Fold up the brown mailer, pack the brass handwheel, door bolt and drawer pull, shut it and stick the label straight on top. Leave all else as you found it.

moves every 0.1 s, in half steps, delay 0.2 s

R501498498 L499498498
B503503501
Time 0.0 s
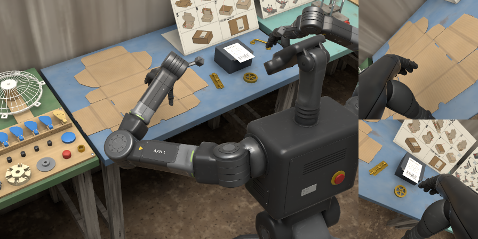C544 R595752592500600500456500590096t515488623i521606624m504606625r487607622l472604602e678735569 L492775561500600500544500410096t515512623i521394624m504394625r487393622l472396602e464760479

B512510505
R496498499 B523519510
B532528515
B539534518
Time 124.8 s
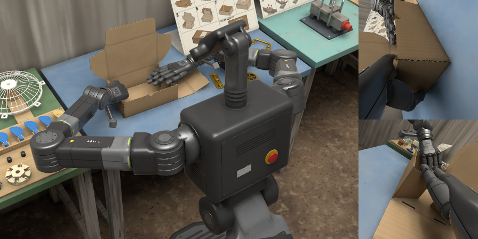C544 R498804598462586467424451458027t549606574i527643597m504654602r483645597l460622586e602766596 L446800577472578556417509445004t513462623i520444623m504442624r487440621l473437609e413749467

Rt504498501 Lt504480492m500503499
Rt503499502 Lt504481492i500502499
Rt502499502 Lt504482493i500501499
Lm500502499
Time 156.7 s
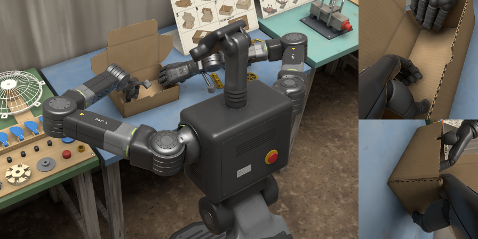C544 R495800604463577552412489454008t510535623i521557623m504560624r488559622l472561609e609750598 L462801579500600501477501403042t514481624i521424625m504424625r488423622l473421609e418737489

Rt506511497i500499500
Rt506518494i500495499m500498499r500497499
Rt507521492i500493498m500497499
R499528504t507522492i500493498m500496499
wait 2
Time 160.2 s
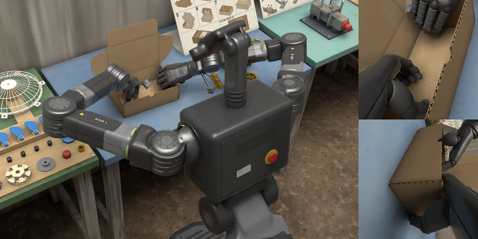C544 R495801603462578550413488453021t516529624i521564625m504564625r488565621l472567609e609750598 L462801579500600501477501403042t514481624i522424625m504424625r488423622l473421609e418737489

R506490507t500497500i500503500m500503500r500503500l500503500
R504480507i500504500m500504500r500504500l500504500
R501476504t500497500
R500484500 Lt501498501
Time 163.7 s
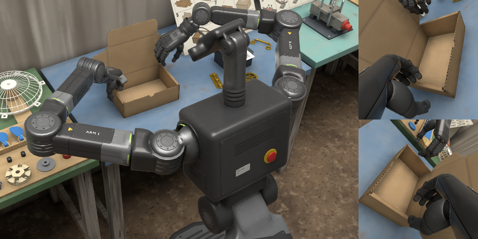C544 R496772603486598516412495452028t515525624i521568625m504568625r488569621l472571609e599729600 L449780565503600507464507407044t515483624i521424625m504423626r488423622l473421609e413732466

hold
L502498499
hold
R524498504500496500500t500495500i500505500m500505500r500505500l500505500 L499490498
R565498511498488499500t500489500i500511500m500511500r500511500l500509500 L495476495
R596498519497484497500t500485500i500515500m500515500r500513500l500515500 L484460486502506499500t500503500i500497501m500497500r500497500l500497500
R607500520497482497500t500483500i500516500m500517500r500515500l500516499 L470450475506514498500
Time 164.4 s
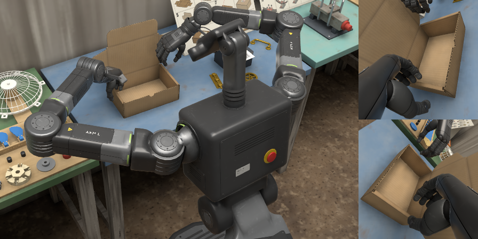C544 R502772604486598515414495449038t515520624i521574626m504574625r488574621l472576609e604731599 L448778564503600507464507407044t515483624i521424625m504423626r488423622l473421609e413731465

R607502520497482497500t500484500i500515500m500515500r500516500l500514498e569510481 L455452463507520496500i500498500
R603502520496482495500m500510500l500508498 L444464455507524496500
R603502521498482494500l500504499 L439478452507524496500
R603506521498482494500 L439488450509524495500
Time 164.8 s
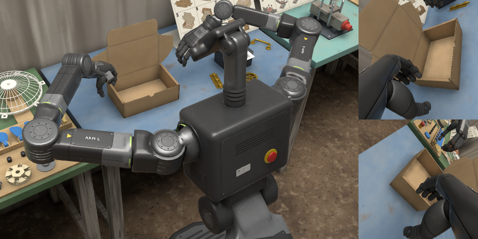C544 R524772608486598511421496439077t515501624i521593626m504593626r488593622l472595607e620734595 L439769558506599511452512413050t515486624i521421625m504421626r488421622l473418609e413733457

R605508521496482495500 L452494461507520496500
R605510521496482495500e547506475 L476496480
R605516521497482497500e545504473
R605518521497480497500e541506474
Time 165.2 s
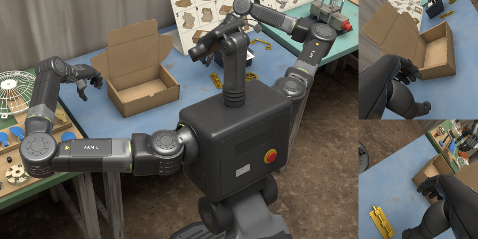C544 R546774612488599508430497429080t515499624i521594626m504594625r488595621l472594607e631737589 L429767551511598515442518421050t515486624i521421625m504420626r488421622l473418609e413736450

R603522521496480495500e532508479
R599526521498482494500e528508480
R596530519498482494500
R598536519498482494500
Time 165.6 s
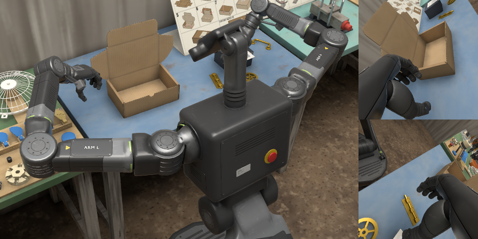C544 R565778616488599505439497421080t515499624i521594626m504594625r488595621l472594607e637738585 L430767551510598514442518421050t515486624i521421625m504420626r488421622l473418609e413736450

R576530514497486497500
R537514506
R508502500
R498498499501500498500
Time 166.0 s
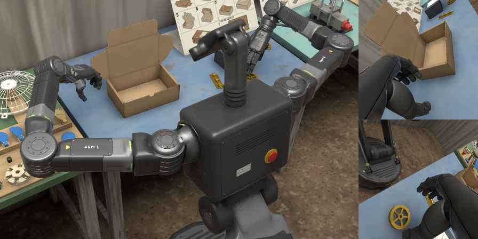C544 R583785619490599502448496415080t515499624i521594626m504594625r488595621l472594607e642740581 L430767551510598514442518421050t515486624i521421625m504420626r488421622l473418609e413736451

hold
R499496498
hold
hold
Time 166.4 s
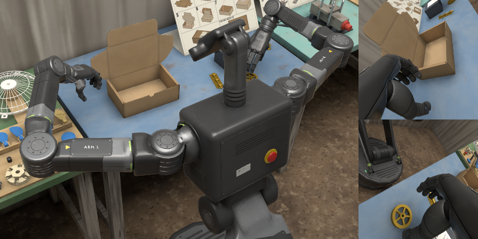C544 R583785619491600502448497415080t515499624i521594626m504594625r488595621l472594607e642740581 L430767551510598514442518421050t515486624i521421625m504420626r488421622l473418609e413736451

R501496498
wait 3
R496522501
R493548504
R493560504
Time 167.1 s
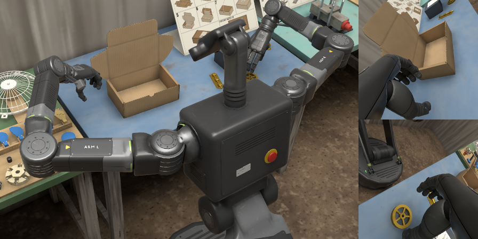C544 R583785619491600502448497415080t515499624i521594626m504594625r488595621l472594607e642739581 L430767551510598514442518421050t515486624i521421625m504420626r488421622l473418609e413736451

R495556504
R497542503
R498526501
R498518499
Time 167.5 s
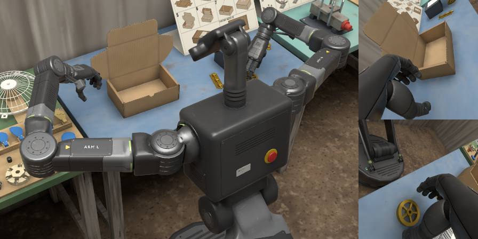C544 R581796620491600502448497415080t515499624i521594626m504594625r488595621l472594607e641742582 L430767551510598514442518421050t515486624i521421625m504420626r488421622l473418609e413736451

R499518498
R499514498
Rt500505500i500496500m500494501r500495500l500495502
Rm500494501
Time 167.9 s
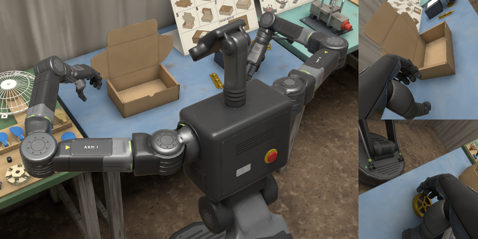C544 R581800620490600502448496415080t515499624i521594626m504594624r488595621l472594607e640743583 L430767551510598515442518421050t515486624i521421625m504420626r488421622l473418609e413736451

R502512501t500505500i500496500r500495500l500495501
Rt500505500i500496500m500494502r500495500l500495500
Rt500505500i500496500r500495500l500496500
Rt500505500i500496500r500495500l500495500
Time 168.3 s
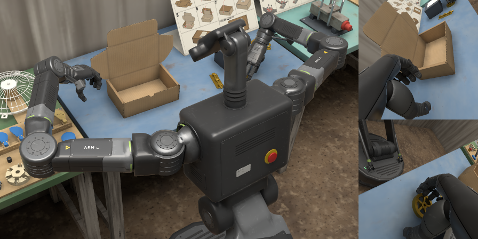C544 R580800620489599501448495415072t515504624i521590626m505593624r488590621l473589609e640743583 L430767551510598514442518421050t515486624i521421625m504420626r488421622l473418609e413736451

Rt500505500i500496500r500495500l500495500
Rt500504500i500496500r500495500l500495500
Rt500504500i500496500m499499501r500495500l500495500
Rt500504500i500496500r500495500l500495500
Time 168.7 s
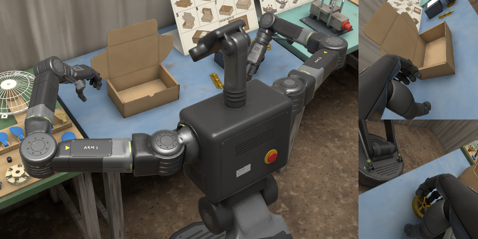C544 R580800620489599501448495415064t515510624i521585626m505592624r488583621l473582609e640743583 L430767551510598514442518421050t515486624i521421625m504420626r488421622l473418609e413736451

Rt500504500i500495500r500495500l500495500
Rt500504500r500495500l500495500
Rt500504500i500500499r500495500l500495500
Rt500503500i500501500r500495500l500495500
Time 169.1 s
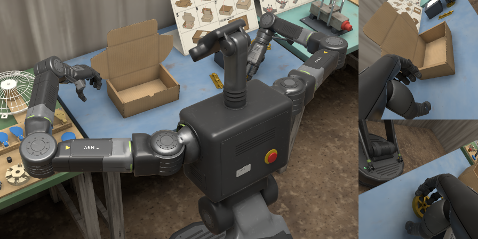C544 R580801620489599501448495415058t515515624i521583626m504593624r488577621l473575609e640743583 L430767551510598514442518421050t515486624i521421625m504420626r488421622l473418609e413736451

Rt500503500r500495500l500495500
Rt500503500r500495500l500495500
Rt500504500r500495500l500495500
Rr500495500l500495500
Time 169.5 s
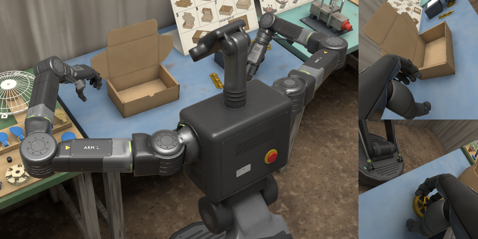C544 R580801620489599501448495415054t515519624i521584626m504593623r488569621l473568609e640743583 L430767551510598514442518421050t515486624i521421625m504420626r488421622l473418609e413736451

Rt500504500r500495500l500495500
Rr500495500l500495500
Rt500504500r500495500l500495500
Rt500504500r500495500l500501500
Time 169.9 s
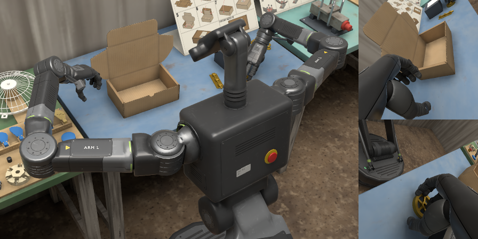C544 R580801620489599501448495415051t515523624i521584626m504593623r488564621l472562609e640743583 L430767551510598515442518421050t515486624i521421625m504420626r488421622l473418609e413736451

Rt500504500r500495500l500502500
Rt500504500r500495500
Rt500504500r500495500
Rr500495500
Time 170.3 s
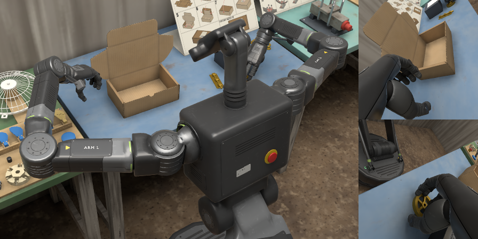C544 R580801620489599501448495414046t515528624i521584626m504593623r488557622l473561609e640743583 L430767551510598515442518421050t515486624i521421625m504420626r488421622l473418609e413736451

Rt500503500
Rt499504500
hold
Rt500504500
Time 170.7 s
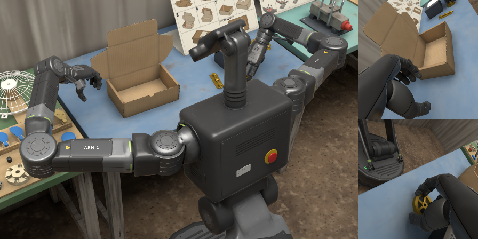C544 R581801620489599501448495415041t516532624i521584626m504593623r488551622l473561609e640743583 L430767551510598515442518421050t515486624i521421625m504420626r488421622l473418609e413736451

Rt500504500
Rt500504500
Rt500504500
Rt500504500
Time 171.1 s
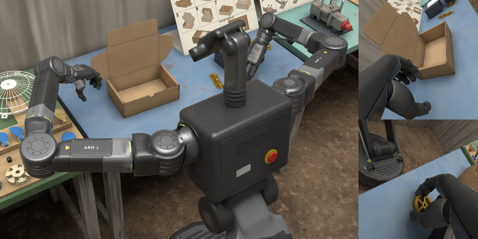C544 R581801620489599501448495415037t515537625i521584626m504593623r488551622l473561609e640743583 L430767551510598515442518421050t515486624i521421625m504420626r488421622l473418609e413736451

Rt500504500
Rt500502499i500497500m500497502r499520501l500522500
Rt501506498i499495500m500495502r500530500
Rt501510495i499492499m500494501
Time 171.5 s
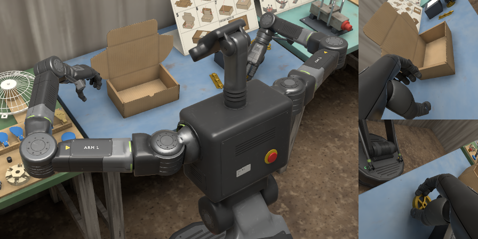C544 R580801620489599501448495415032t515541625i521584626m504593623r488551622l473561609e640743583 L430767551510598515442518421050t515486624i521421625m504420626r488421622l473418609e413736451

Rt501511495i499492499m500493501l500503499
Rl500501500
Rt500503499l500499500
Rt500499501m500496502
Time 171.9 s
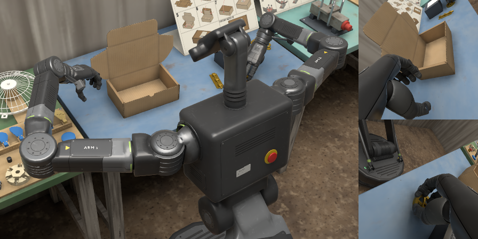C544 R580801620489599501448495415019t516550621i521578625m504591623r488580622l473583609e640743583 L430767551510598515442518421050t515486624i521421625m504420626r488421622l473418609e413736451

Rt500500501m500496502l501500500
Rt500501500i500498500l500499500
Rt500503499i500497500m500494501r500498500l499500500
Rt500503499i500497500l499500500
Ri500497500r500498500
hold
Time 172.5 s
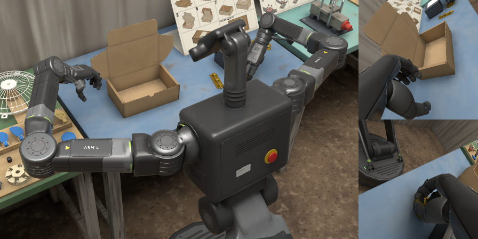C544 R580800620489599501448495415013t516554620i521575625m504590624r488580622l472581609e640743583 L430767551510598515442518421050t515486624i521421625m504420626r488421622l473418609e413736451

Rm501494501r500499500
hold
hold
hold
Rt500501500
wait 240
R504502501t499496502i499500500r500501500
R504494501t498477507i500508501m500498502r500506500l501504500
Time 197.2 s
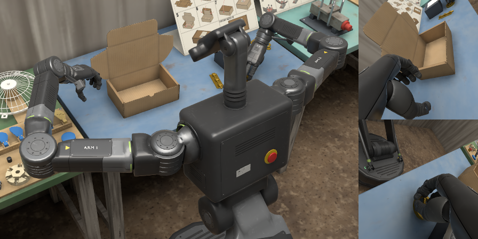C544 R580801620489599501448495415009t517557619i521573625m504589623r488578622l472582609e640743583 L430767551510598515442518421050t515486624i521421625m504420626r488421622l473418609e413736451

R504486501t498454507i500517501m500504502r500513500l500511498
R501478498501502498500t500453503i500519500m500507501r500515500l500512497
R490472492499510496500t500466498l500508498e502486499
R480472489499520496500t500483497
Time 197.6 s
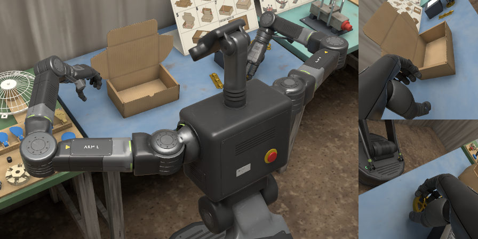C544 R581799621491600502448497415049t515524627i521586626m504590626r488588622l472590608e640743583 L430767551510598514442518421050t515486624i521421625m504420626r488421622l473418609e413736451

R474472488496526495500l500501500
R475472490496528495500t500497500
R475472490496528495500
R478476489497524497500
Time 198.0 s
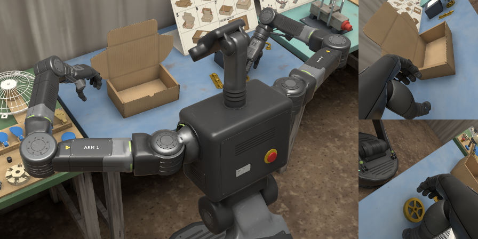C544 R577793619494600501436497423079t515500624i521594625m504594625r488595622l472596607e641741582 L430767551510598514442518421050t515486624i521421625m504420626r488421622l473418609e413736451

R486484494498516499500
hold
hold
hold
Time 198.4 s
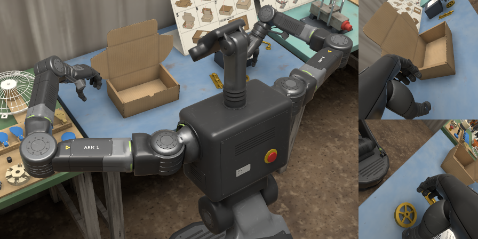C544 R573790618497600499425497434080t515499625i521594625m504594625r488595622l472596607e642740581 L430767551510598514442518421050t515486624i521421625m504420626r488421622l473418609e413736451

hold
hold
R501500498
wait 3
R500516500502496499500
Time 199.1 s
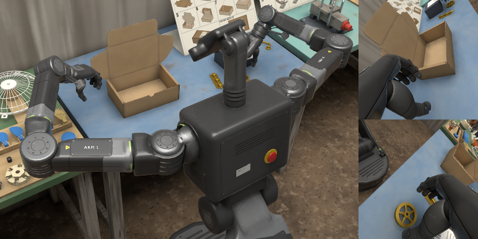C544 R573790618497600499425497434080t515499625i521594625m504594625r488595622l472596607e642740581 L430767551510598514442518421050t515486624i521421625m504420626r488421622l473418609e413736451

R498532501502494501500
R497540503501494502500
R499536502501494502500
R500530500
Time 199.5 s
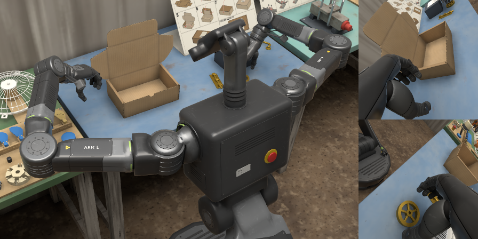C544 R573794618496600500427497432080t515499625i521594625m504594625r488595622l472596607e641741581 L430767551510598514442518421050t515486624i521421625m504420626r488421622l473418609e413736451

R499522498
R499518498
R499514498
R499508498
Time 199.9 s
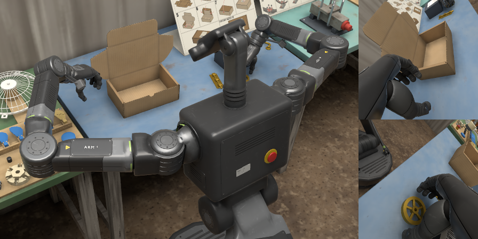C544 R572801618496600500429497430080t515499625i521594625m504594625r488595622l472596607e640743583 L430767551510598514442518421050t515486624i521421625m504420626r488421622l473418609e413736451

hold
Rt500501500
Rt500503500i500498500m500497500r500498500l500498501
R502504499t500508500i500492500m500492500r500492500l500493503
